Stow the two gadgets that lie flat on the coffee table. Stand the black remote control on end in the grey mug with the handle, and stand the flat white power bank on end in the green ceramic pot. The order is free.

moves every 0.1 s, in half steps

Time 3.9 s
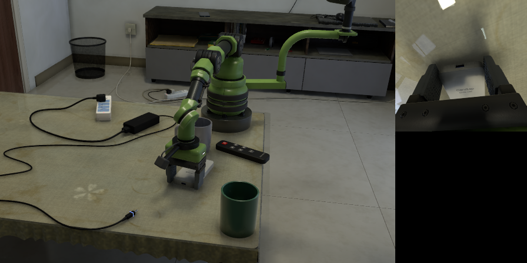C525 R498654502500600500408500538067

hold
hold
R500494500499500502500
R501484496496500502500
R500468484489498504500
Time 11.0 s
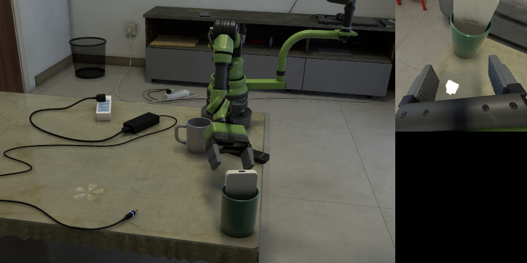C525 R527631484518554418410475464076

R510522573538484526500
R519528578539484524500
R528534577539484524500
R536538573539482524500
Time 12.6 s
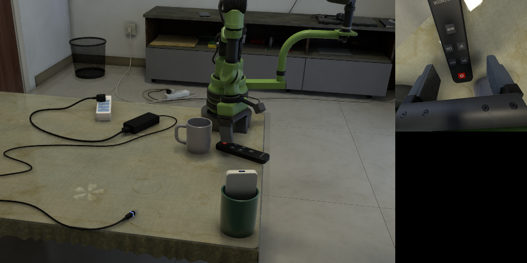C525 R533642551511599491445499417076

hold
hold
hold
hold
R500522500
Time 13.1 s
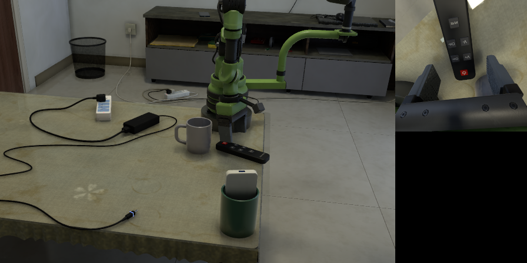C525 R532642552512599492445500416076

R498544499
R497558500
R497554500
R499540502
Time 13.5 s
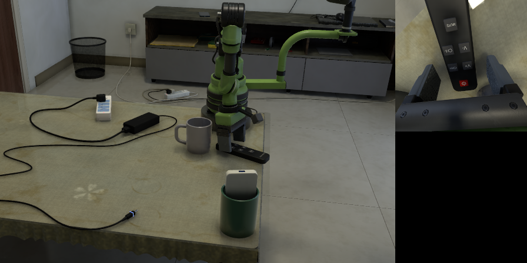C525 R532650552512599492445500416076

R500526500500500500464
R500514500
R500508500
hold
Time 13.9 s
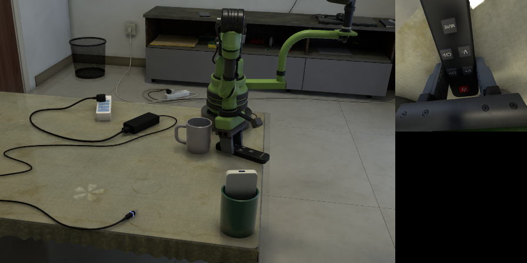C525 R532653552512599492445500416045

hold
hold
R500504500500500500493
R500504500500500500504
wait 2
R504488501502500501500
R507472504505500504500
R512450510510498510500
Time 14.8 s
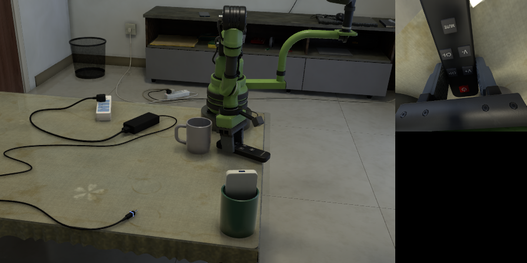C525 R533651552510599494445501416045

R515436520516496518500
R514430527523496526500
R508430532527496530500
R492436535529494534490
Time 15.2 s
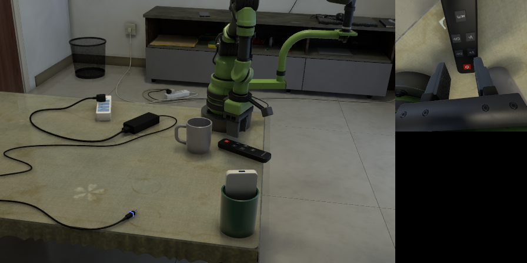C525 R535639556496600507447504415038

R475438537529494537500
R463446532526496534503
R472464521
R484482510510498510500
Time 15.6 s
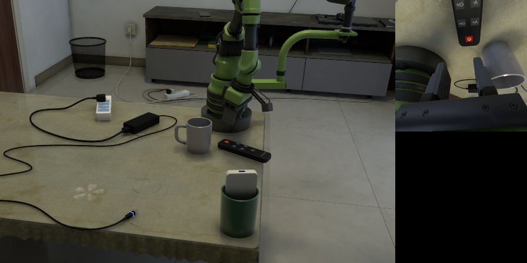C525 R530632561480596519448506415039

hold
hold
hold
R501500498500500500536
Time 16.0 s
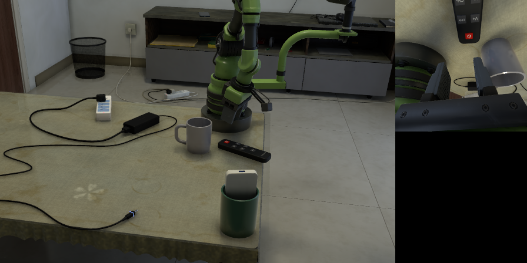C525 R530631561478595521449507414039

R514506489499500502500
R530514476497502503500
R548526454498504506500
R561536438498506509500
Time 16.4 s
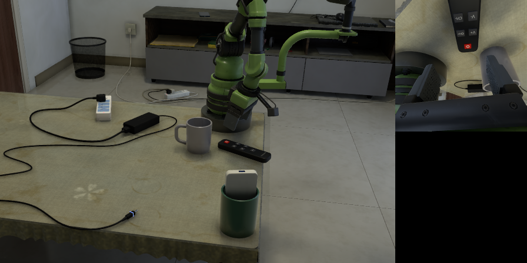C525 R534633558477595520448505415075

R567542433498508509500
R567542436496508507500
R554534449498506506500
R540524463496504505500
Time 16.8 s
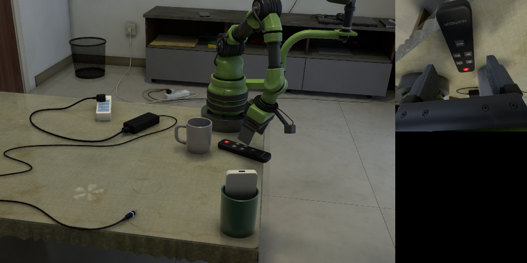C525 R544639547473594520444501417075

R522514479
hold
hold
R501500498
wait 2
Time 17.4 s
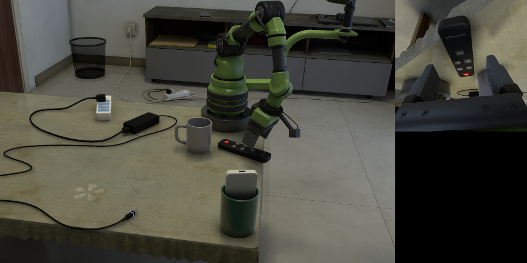C525 R547641545472594519443500418075

R500522500
R500544500
R500556500
R500554500
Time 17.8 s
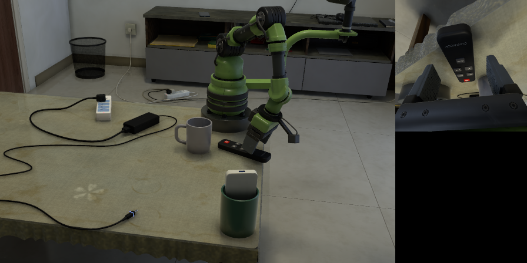C525 R547647545472594519443500417075

R500540500
R500526500500500500464
R501514498
R500508500
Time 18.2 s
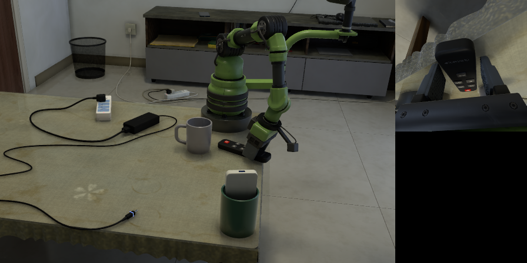C525 R547652545472594519443500418058

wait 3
R500504500500502500493
R500504500500502500504
hold
R500504500500500500500
hold
hold
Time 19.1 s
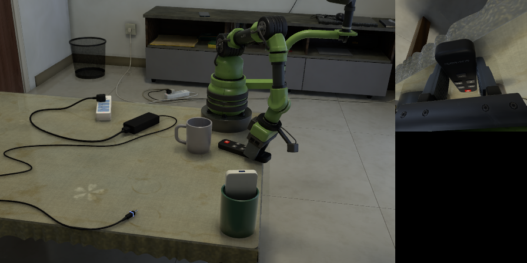C525 R547652545472594520443500418045

R503488500498498499500
R506470499494498495500
R511452496486494489500
R514442496478490482500
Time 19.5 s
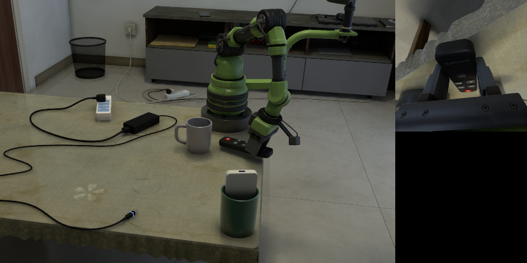C525 R549647544476596514445498417045

R510442490471488479500
R506446487466486475500
R495450483465486474500
R488452483466484472500
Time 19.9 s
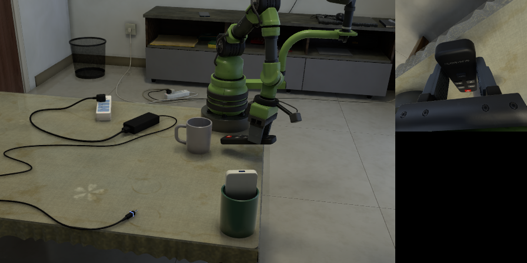C525 R549638542489599493451489414045

R487458484473484470500
R484462485476486470500
R485464483481486466500
R482464480483486463500
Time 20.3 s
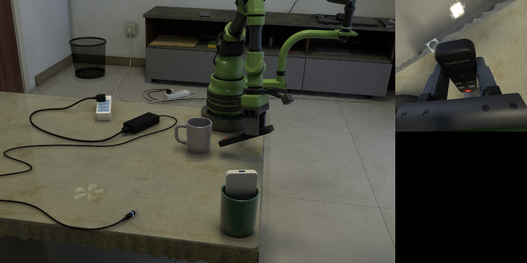C525 R547633539506598480455485412045

R482462480486484460500
R478460482489482457500
R477456484489482457500
R474452484489482457500
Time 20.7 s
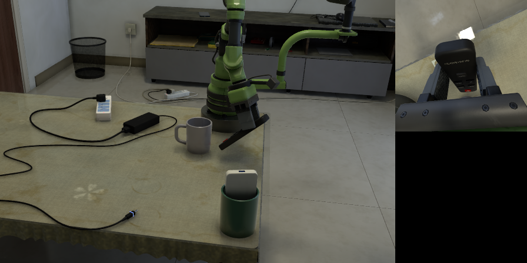C525 R543626536532591474461488409045

R472446487490482458500
R468440492493482458500
R464434497493480458500
R461430504494480459500
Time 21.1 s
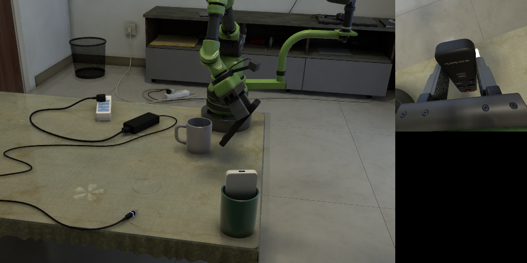C525 R538617534556579474468492406045

R458430510496480461500
R455430515496480463500
R451434519496480463500
R444438527498480465500
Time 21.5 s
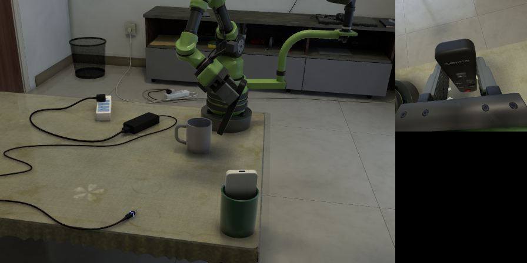C525 R531605536574564480477496403045

R434450537499480466500
R424464546499478466500
R416480555499478466500
R413494566501478467500
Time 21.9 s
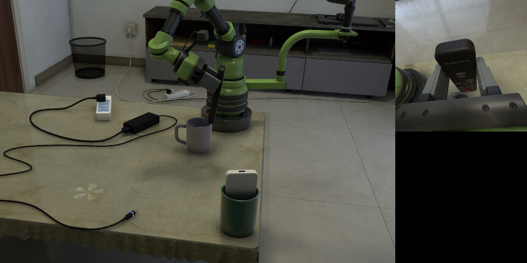C525 R519598543587548489488499401045

R421502565500482472500
R437508555499486479500
R460506537499490486500
R479504519
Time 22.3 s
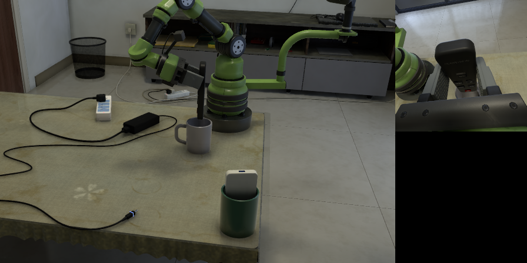C525 R507599553594535498497500400045

hold
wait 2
R501502498
R500510500
R500520500501500498500
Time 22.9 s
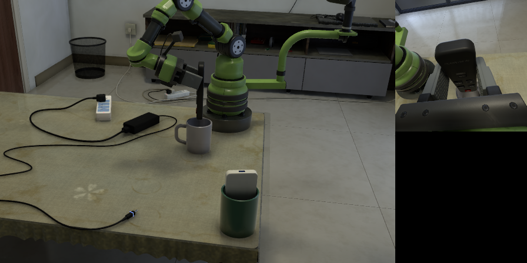C525 R506599553594534498498500400045

R500542500
R498564499
R500584500
R500596500
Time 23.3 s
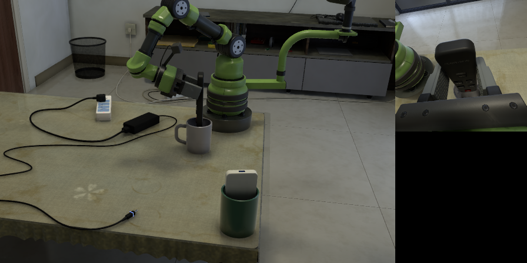C525 R506609553594533498498500400045

R500590500
R500576500
R500554500
R500536500
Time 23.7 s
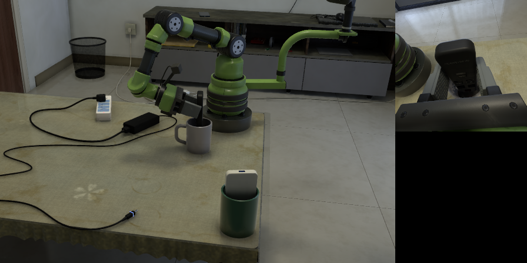C525 R506622553594534498498500400045

hold
hold
hold
hold
R500504500500500500530
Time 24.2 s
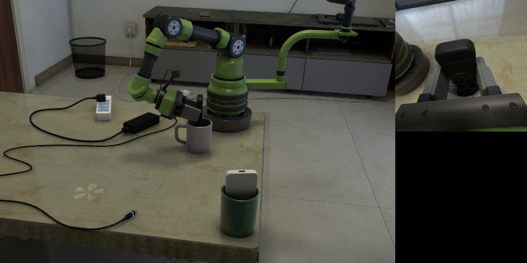C525 R506624553594533498498500400045

hold
hold
hold
hold
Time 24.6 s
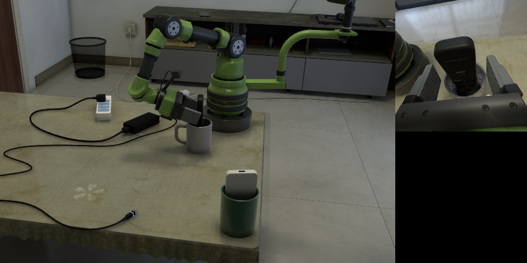C525 R506625553594533498498500400075

hold
R493496499
R477488499
R450476501
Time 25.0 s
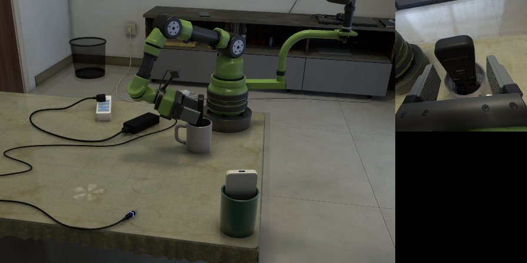C525 R505624553594533498498500400075

R422460501
R406454501
R409456504
R432466504
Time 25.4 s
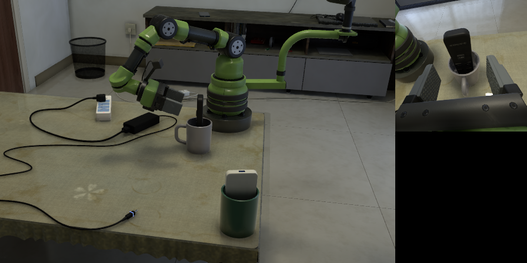C525 R491617553594533498498500400075

R461480504
hold
hold
R498500499
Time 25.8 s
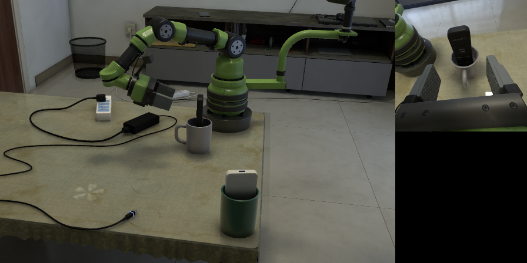C525 R486614554594533498498500400075

hold
hold
hold
hold
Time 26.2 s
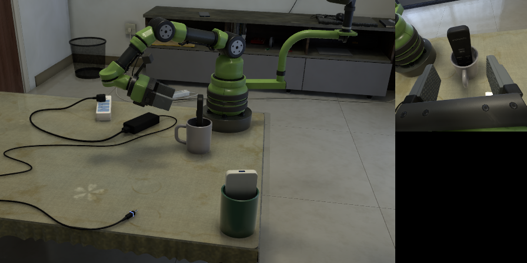C525 R486615553594533498498500400075

hold
hold
hold
hold
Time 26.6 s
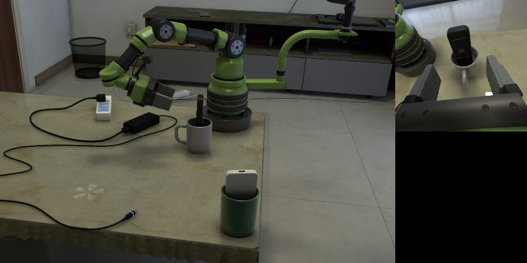C525 R486615553594533498498500400075

done
